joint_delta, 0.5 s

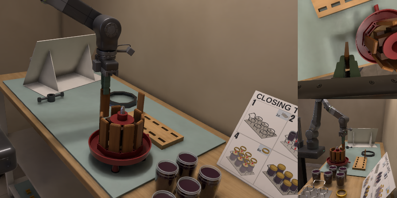R joints 11 27 92 0 61 0, 481 -151 206, 1 0 -100, -21 -98 0, 9. Torso joints 520. Base. Camera -44 -929 600, 63 66 -40, 75 -66 10

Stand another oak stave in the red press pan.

R600492525500488112491 B500500500
